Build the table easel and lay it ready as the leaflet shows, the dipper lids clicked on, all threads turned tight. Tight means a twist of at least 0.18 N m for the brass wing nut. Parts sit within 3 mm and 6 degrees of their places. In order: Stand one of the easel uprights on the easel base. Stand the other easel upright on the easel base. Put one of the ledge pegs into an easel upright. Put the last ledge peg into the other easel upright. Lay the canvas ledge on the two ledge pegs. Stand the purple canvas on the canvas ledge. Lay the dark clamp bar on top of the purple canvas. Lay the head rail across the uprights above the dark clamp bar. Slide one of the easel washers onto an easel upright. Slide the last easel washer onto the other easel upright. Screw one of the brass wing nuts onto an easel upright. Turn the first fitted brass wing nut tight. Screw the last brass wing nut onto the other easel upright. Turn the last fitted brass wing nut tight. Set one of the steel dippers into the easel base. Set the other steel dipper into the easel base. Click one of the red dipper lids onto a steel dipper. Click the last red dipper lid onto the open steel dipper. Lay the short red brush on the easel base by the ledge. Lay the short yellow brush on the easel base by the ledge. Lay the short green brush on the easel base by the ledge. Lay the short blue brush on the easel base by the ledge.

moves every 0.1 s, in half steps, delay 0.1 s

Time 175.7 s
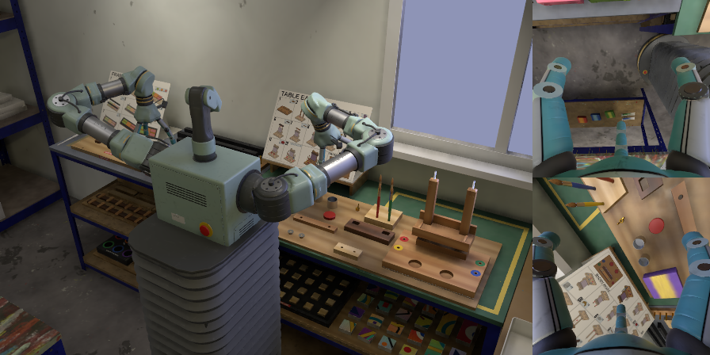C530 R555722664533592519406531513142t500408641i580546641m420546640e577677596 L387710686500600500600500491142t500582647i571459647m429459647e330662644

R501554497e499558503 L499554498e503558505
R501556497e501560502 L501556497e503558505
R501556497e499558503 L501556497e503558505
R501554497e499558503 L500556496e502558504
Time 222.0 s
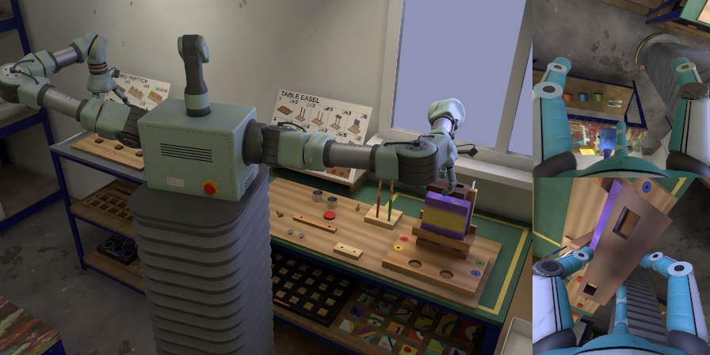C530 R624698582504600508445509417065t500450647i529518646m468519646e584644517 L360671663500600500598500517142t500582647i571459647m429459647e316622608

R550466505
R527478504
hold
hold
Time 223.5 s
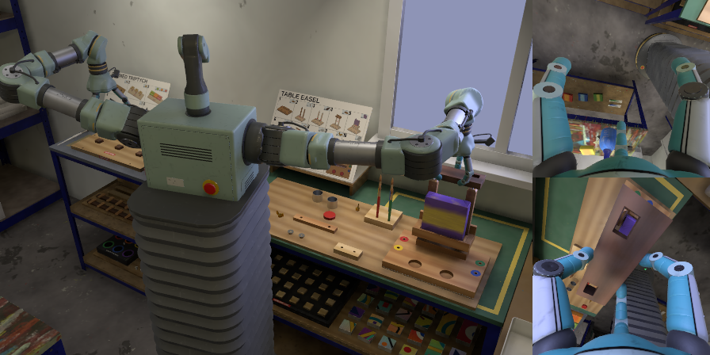C530 R633695587504600508445509417065t500450647i529518646m468519646e589647528 L359671663500600500598500517142t500582647i571459647m429459647e316622608

R503536510499502498500
R499530503
R497518499
hold
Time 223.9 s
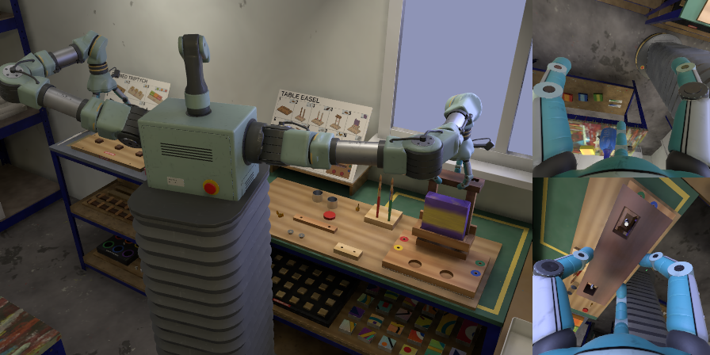C530 R634701589504600507444508417065t500450647i529518646m468519646e589648529 L360671663500600500598500517142t500582647i571459647m429459647e316622608

hold
hold
hold
hold
hold
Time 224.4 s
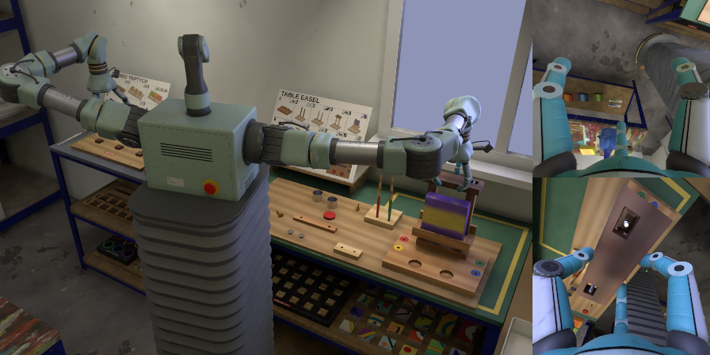C530 R634702589504600507444508417065t500450647i529518646m468519646e589648529 L360671663500600500598500517142t500582647i571459647m429459647e316622608

R498498496500498500500
R498500496
R499502498
R497504499
R497506499
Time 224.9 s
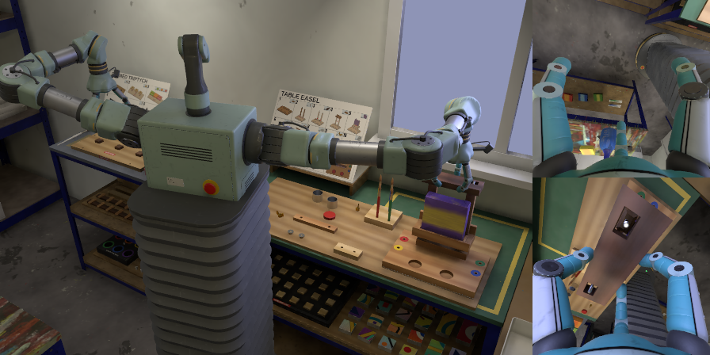C530 R634703589504600507445508417065t500450647i529518646m468519646e589648529 L360671663500600500598500517142t500582647i571459647m429459647e316622608

R497508499
R497506499
R497506499
hold
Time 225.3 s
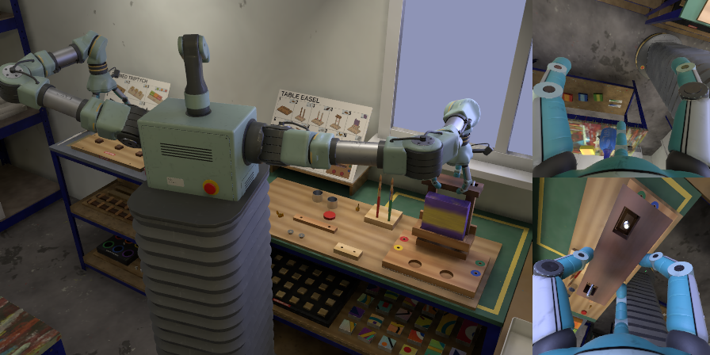C530 R634705589504600507445508417065t500450647i529518646m468519646e589648529 L360671663500600500598500517142t500582647i571459647m429459647e316622608

hold
hold
hold
hold
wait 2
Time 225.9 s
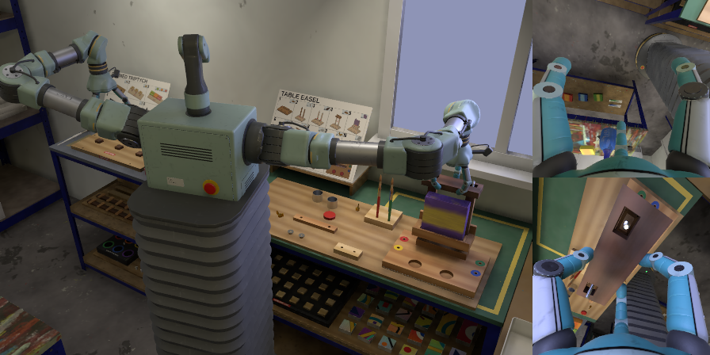C530 R634705590504600507445508417065t500450647i529518646m468519646e589648529 L360671663500600500598500517142t500582647i571459647m429459647e316622608

R497496499
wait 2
R497504499
R497510499
R496522497
R497528499
R497528499
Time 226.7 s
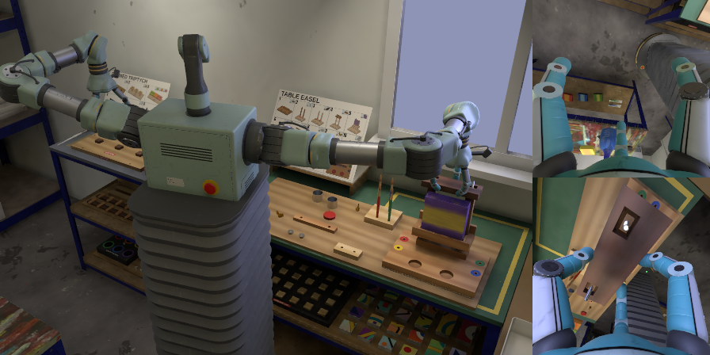C530 R634708590504600507445508417065t500450647i529518646m468519646e589648529 L360671663500600500598500517142t500582647i571459647m429459647e316622608

R497522499
R497514499
hold
R498502496
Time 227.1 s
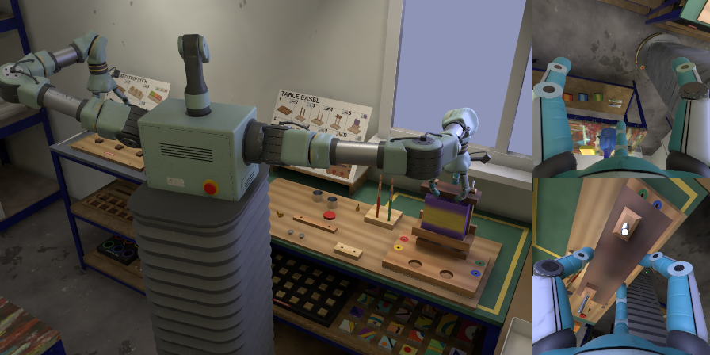C530 R634712590504600507445508417065t500450647i529518646m468519646e589648529 L360671663500600500598500517142t500582647i571459647m429459647e316622608

Rt500510499i498495500m500496500
Rt500503500i500498500m500498500
Rt500499500i501500500m499500500
R497496499t500498500i502500500m498501500
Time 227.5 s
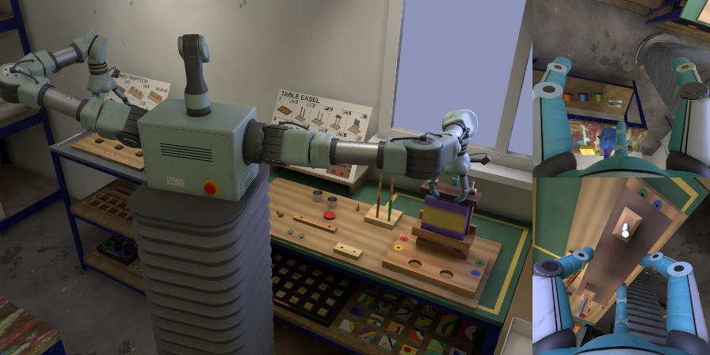C530 R634712590504600507445508417067t500449647i529519646m468520646e589648529 L360671663500600500598500517142t500582647i571459647m429459647e316622608

Rt500497500i503501500m497501500
Rt500496500i504502500m496502500
Rt500490500i518509500m486507500
Rt500494500
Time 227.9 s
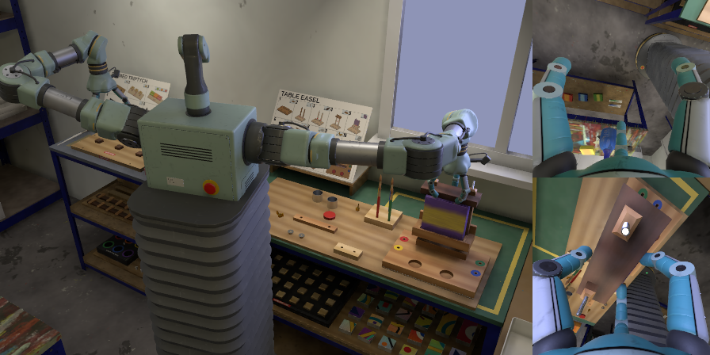C530 R634712590504600507445508417075t500444647i533521646m464522646e589648529 L359671663500600500598500517142t500582647i571459647m429459647e316622608

R499498498t500499500i512505500m490505500
Rt500504500i505502500
hold
hold
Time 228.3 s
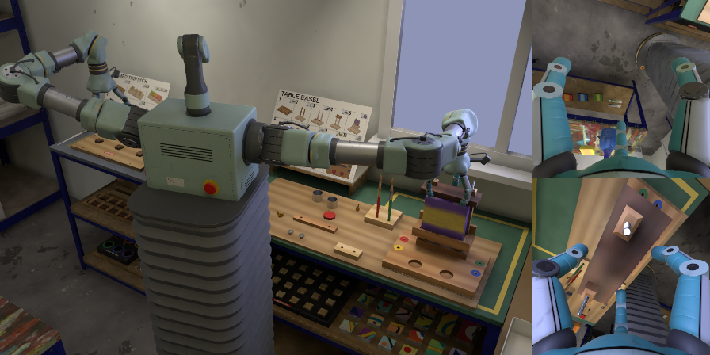C530 R634712590504600507445508417096t500442647i548528647m452528646e589648529 L359671663500600500598500517142t500582647i571459647m429459647e316622608

R497490499t500501500i501500500
R497480499
R497468499
R496456497503500501500
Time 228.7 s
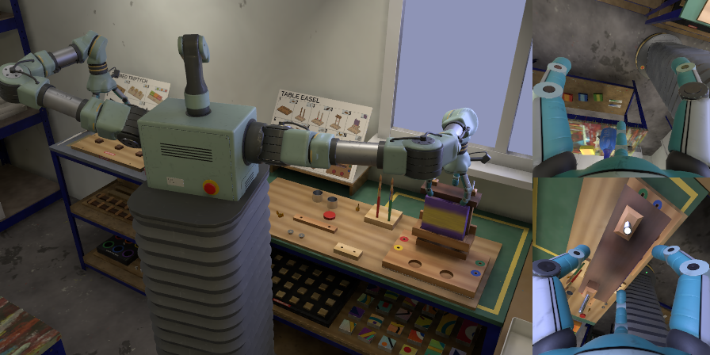C530 R634710590504600507445508417096t500443647i548528647m452528646e589648529 L359671663500600500598500517142t500582647i571459647m429459647e316622608

R493438499505500504500
R486422503507502505500t500504500i496498500m504498500
R468416512511502508500t500512500i490494500m511494500
R449422523515502510500i490494500m511494500
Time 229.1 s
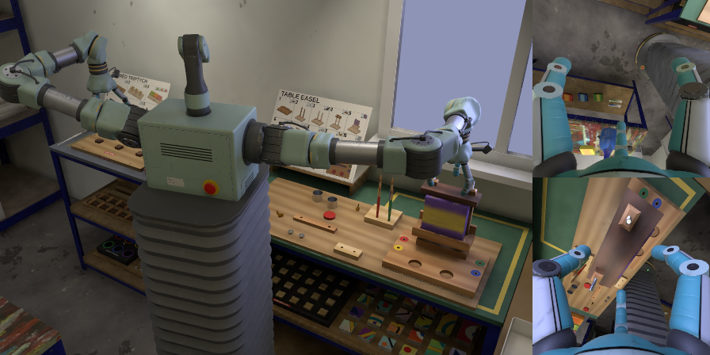C530 R632699591502599511444510418087t500448647i545526647m456526646e589647528 L360671663500600500598500517142t500582647i571459647m429459647e316622608

R424442536516502514500t500510499i490494500m511494500e496502488
R404464546516502514500t500512500i490494500m510494500
R388500554514502513500t500502500i498499500m502499500
R377532558510500511500t500505499i493496499m507496499
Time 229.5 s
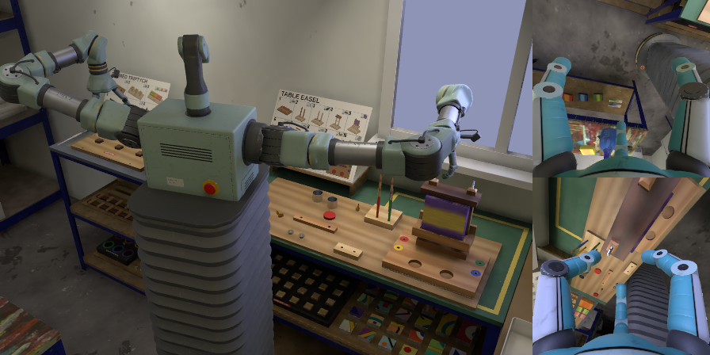C530 R618692598496598519443513419061t500461647i534520647m467519646e588647526 L359671663500600500598500517142t500582647i571459647m429459647e316622608

R373560560506500508500t500501500i499499500m500499500
R373578560t500505499i495497499m504497499
R378590560503500505500t500502500i498499500m501499500
R380596559i497499500m503499500
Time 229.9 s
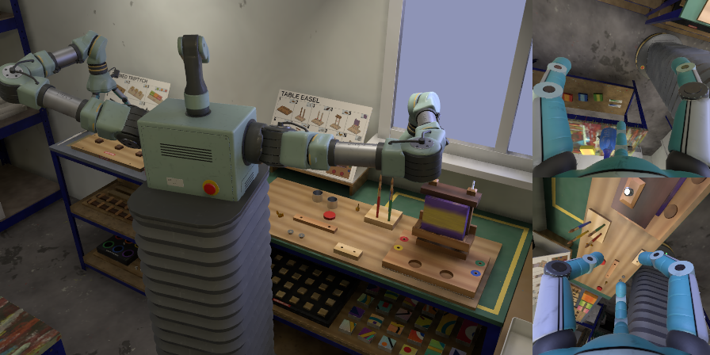C530 R598704609493597522442513420054t500464646i530517646m470517646e589648527 L359671663500600500598500517142t500582647i571459647m429459647e316622608

R383600557499498503500t500504500i494496499m506497499
R385602556498498501500t500501500i499499500m501500500
R388604554496498500500i502501501m498501501
R388604554495498498500i503502501
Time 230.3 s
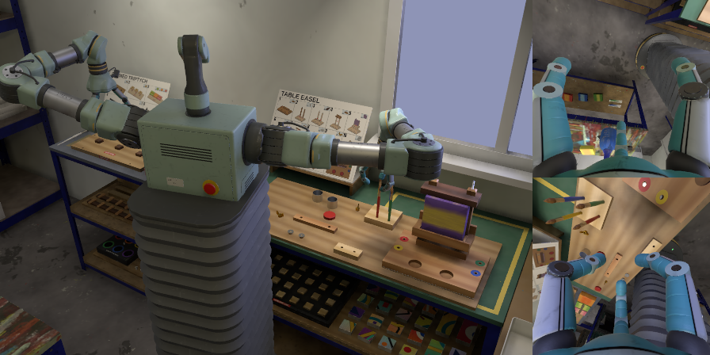C530 R579721619492598520443512419049t500466646i528516646m472516646e592654538 L359671663500600500598500517142t500582647i571459647m429459647e316622608

R388606554492498497500
R388608554492498497500e508574622
R388608554491498496500
R391606555490498494500
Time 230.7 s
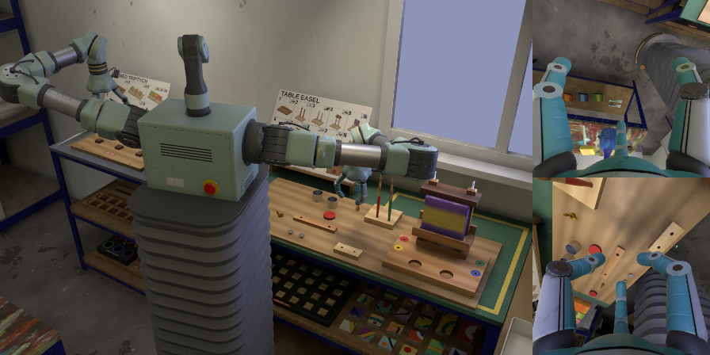C530 R562739628493599515444508418052t500466646i530517647m471517647e594666557 L359671663500600500598500517142t500582647i571459647m429459647e316622608

R391604555487498493500
R395602553485498492500
R403592547485498492500
R417578539485498492500
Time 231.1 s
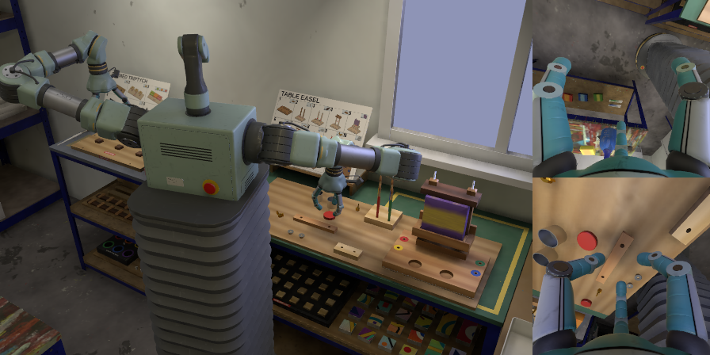C530 R545756637497600506445503416052t500466646i530517647m471517647e589681580 L359671663500600500598500517142t500582647i571459647m429459647e316622608

R437558531490498494500
R455542522493498495500
R474522511496498497500
R488510504
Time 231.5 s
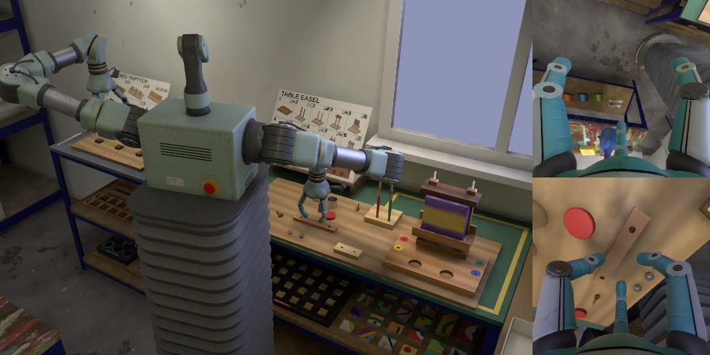C530 R536765641500600501446500416052t500466646i530517647m471517647e583688591 L359671663500600500598500517142t500582647i571459647m429459647e316622608

hold
hold
R501498497500500500500
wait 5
R504498498
hold
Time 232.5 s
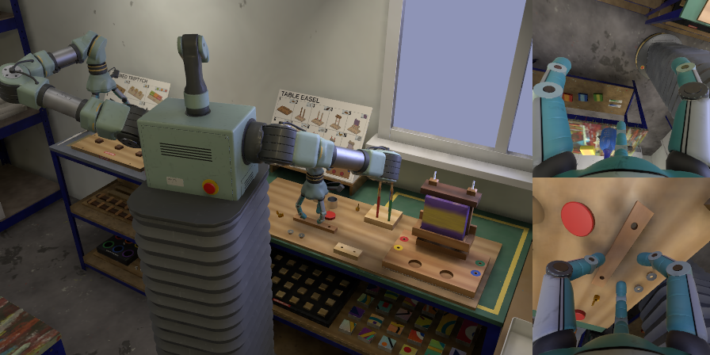C530 R536765642500600500446500416052t500466646i530517647m471517647e582689592 L359671663500600500598500517142t500582647i571459647m429459647e316622608

hold
hold
R502504499
R500512500
R501526502500502500500
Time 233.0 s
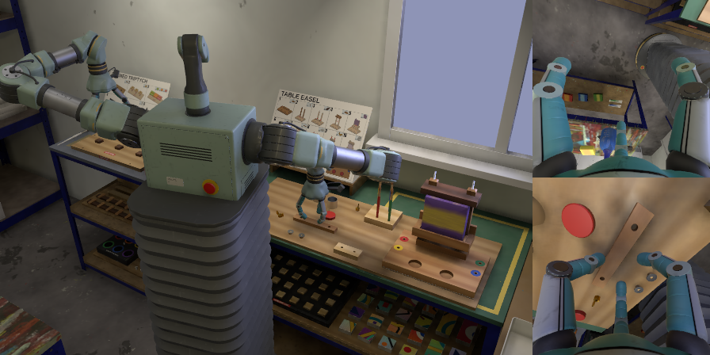C530 R536766642500600500446500416052t500466646i530517647m471517647e582689592 L359671663500600500598500517142t500582647i571459647m429459647e316622608

R499536503
R500538500
R500534500
R501524497
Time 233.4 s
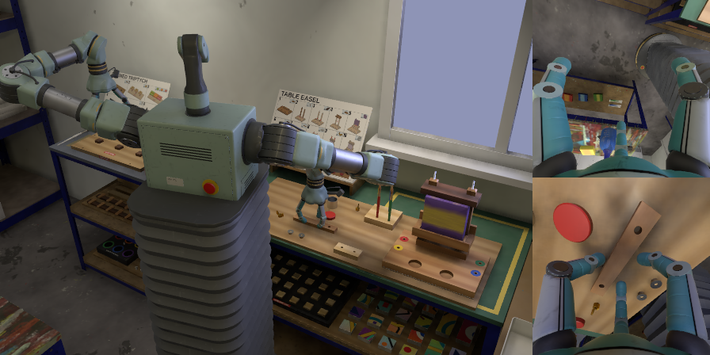C530 R536772642500600500446500416052t500466646i530517647m471517647e580692592 L359671663500600500598500517142t500582647i571459647m429459647e316622608

R501516497
hold
hold
hold
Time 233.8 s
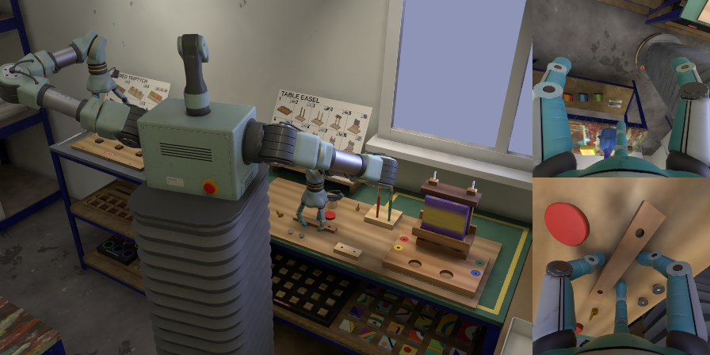C530 R536774642500600500446500416052t500466646i530517647m471517647e580693592 L359671663500600500598500517142t500582647i571459647m429459647e316622608

Rt500503501i496498500m504498500
Rt500504501
Rt500504500i496497500m505497500
Rt500506500i496497500m504497500
Rt500506500i496497500m504497500
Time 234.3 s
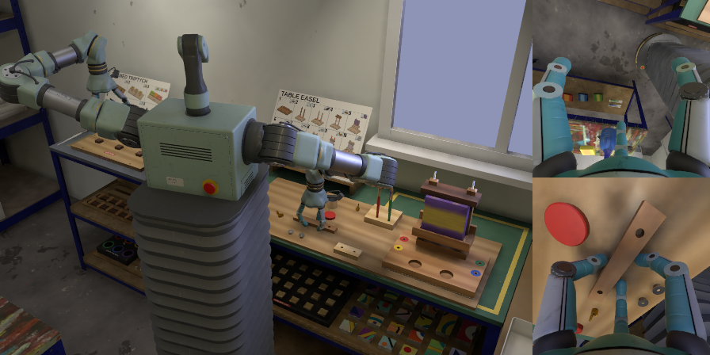C530 R536775642500600500446500416043t500470647i526515647m475514647e580693592 L359671663500600500598500517142t500582647i571459647m429459647e316622608

Rt500505500i495498500m505497500
Rt500500499i495497500m501500500
Ri495497499
Ri495496499
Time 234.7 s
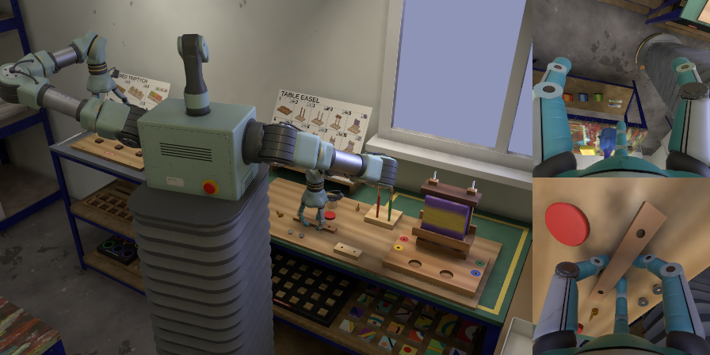C530 R536774642500600500446500416037t500471647i522513647m478513647e580693592 L359671663500600500598500517142t500582647i571459647m429459647e316622608

R500498500i495496500m499500500
Rt500504499i497498498m504497498
Rt500508498i494496497m509494497
Ri494495496
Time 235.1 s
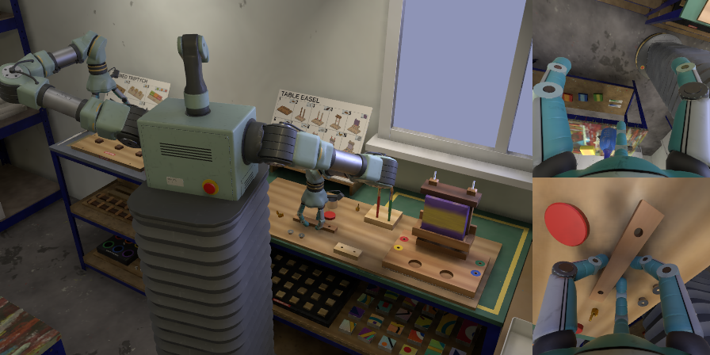C530 R536774642500600500446500416034t500471647i518511646m479513646e580693592 L359671663500600500598500517142t500582647i571459647m429459647e316622608

R501496497t500508498
R501492497i497494498m502496499
R501482497i499494499m500496499
R501470497m500495499
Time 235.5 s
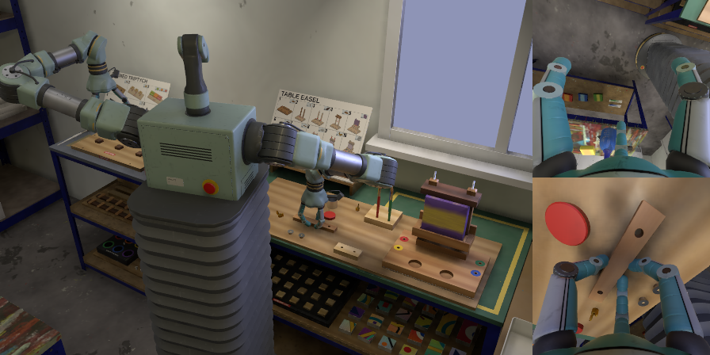C530 R536774642500600500446500416029t500471647i515511645m484511645e580693592 L359671663500600500598500517142t500582647i571459647m429459647e316622608

R501458497
R501452497t500508497i500493499m499495499
R501456497
R502464499
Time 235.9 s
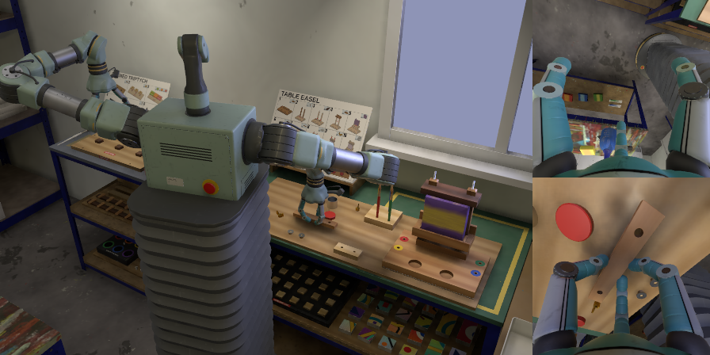C530 R536768642500600500446500416029t500471647i515510645m484511645e582690592 L359671663500600500598500517142t500582647i571459647m429459647e316622608

hold
hold
Ri500494499m498495500
hold
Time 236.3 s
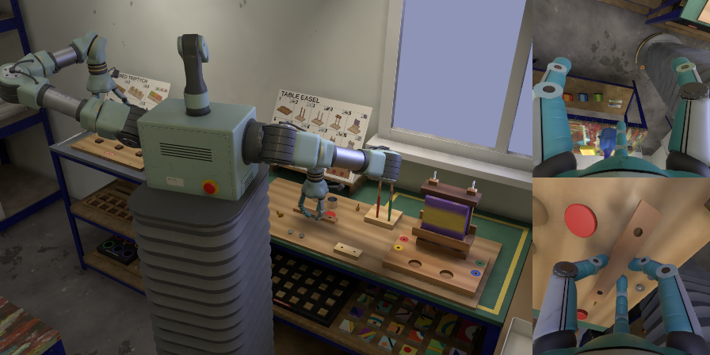C530 R536765642500600500446500416029t500471647i516510645m484511645e582688592 L359671663500600500598500517142t500582647i571459647m429459647e316622608

hold
R509488500
R519476501
R538458503
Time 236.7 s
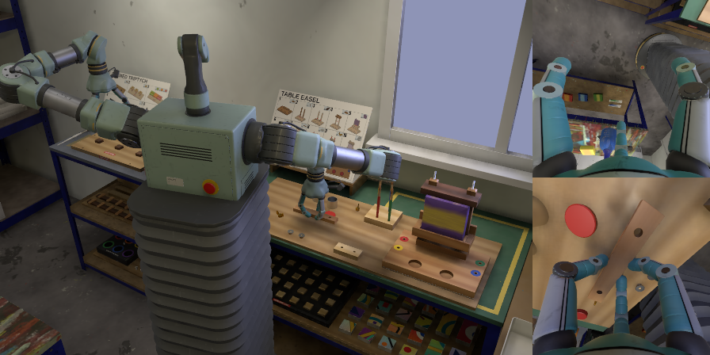C530 R537764643500600500446500416029t500471647i515510645m483510645e583687592 L359671663500600500598500517142t500582647i571459647m429459647e316622608

R555442505
R574422504
R592408503
R606400499
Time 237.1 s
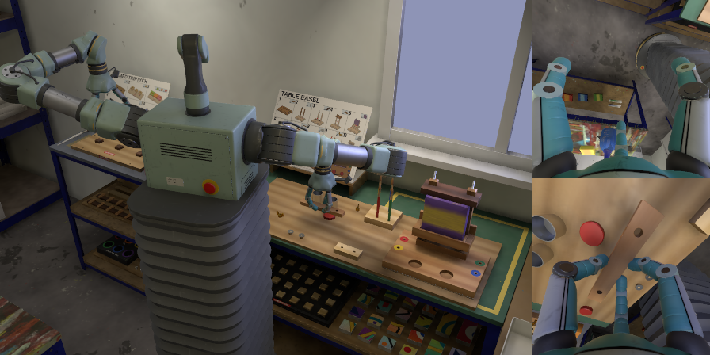C530 R546754643500600500446500416029t500471647i515510645m483510645e587679587 L359671663500600500598500517142t500582647i571459647m429459647e316622608

R612398493
R614398489501502497500
R616400484
R618402479
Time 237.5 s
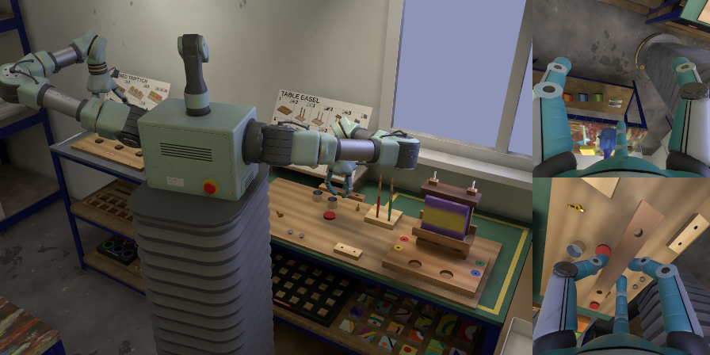C530 R564738643500600501445501416029t500471647i515510645m483510645e592668577 L359671663500600500598500517142t500582647i571459647m429459647e316622608

R618404474
R617406470
R620410466
R620412462
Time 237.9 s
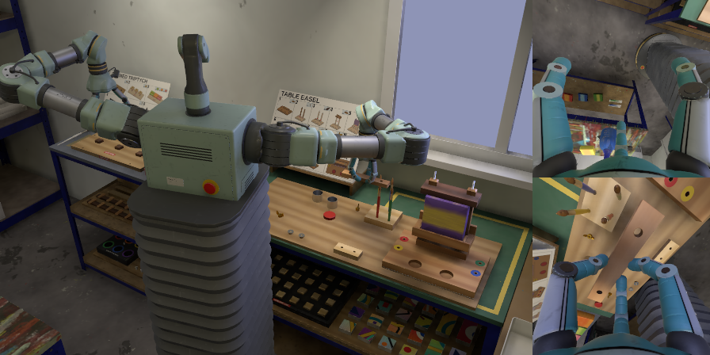C530 R583723639501600501445501417029t500471647i515510645m483510645e595659568 L359671663500600500598500517142t500582647i571459647m429459647e316622608

R622414456
R620418453
R619420446501500497500
R619426439
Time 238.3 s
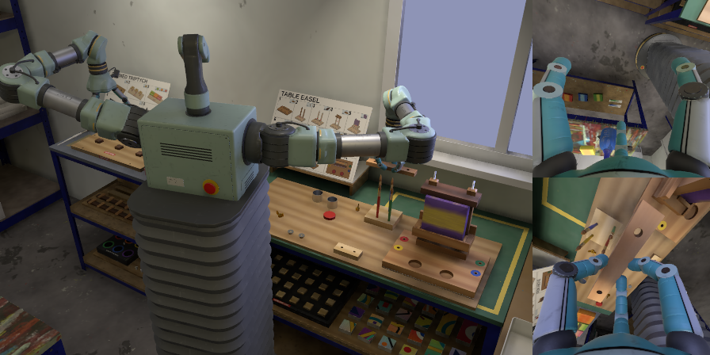C530 R603709632500600501445501417029t500471647i515510645m483510645e595654560 L359671663500600500598500517142t500582647i571459647m429459647e316622608

R618430433
R615440426
R607448421
R593462419
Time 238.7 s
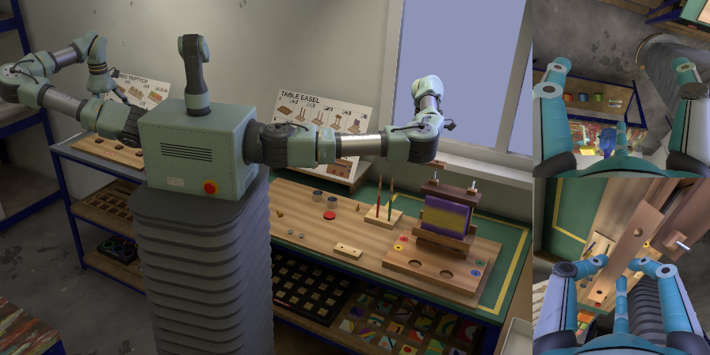C530 R622699621501600502445502417029t500471647i515510645m483510645e595651555 L359671663500600500598500517142t500582647i571459647m429459647e316622608

R576472426
R555482437501502497500
R537490454
R521494471
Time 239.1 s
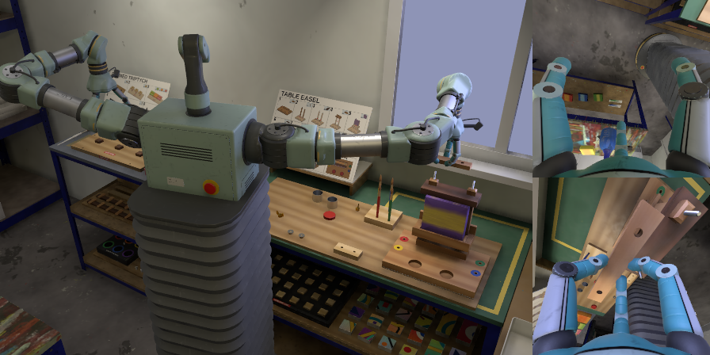C530 R634695609501600502445502417029t500471647i515510645m483510645e595650551 L360671663500600500598500517142t500582647i571459647m429459647e316622608

R508496485499500498500
hold
hold
hold
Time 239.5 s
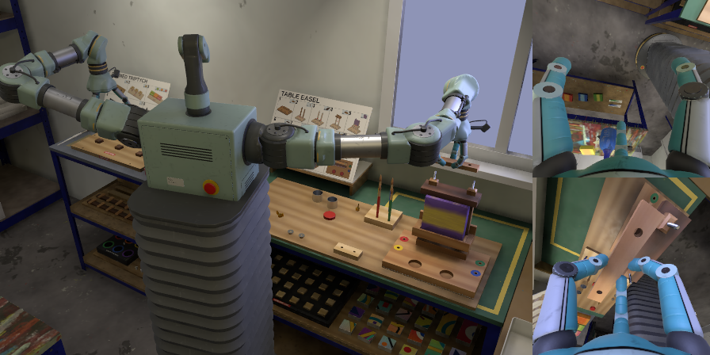C530 R636694607502600502444502417029t500471647i515510645m483510645e594650550 L360671663500600500598500517142t500582647i571459647m429459647e316622608

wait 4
R496496500
hold
hold
hold
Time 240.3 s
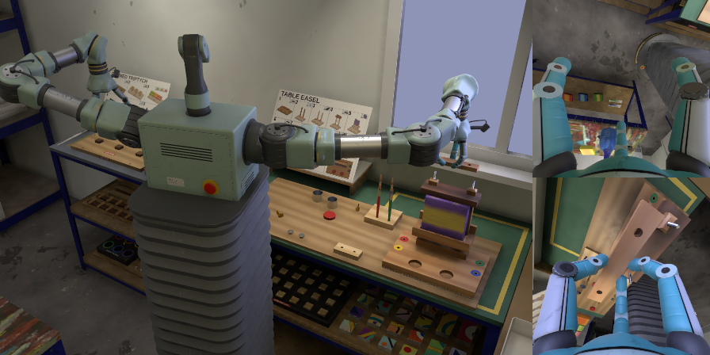C530 R636694607502600502444502417029t500471647i515510645m483510645e594650550 L359671663500600500598500517142t500582647i571459647m429459647e316622608

hold
R499498494
R498498488
R499498476
R497500465498500501500
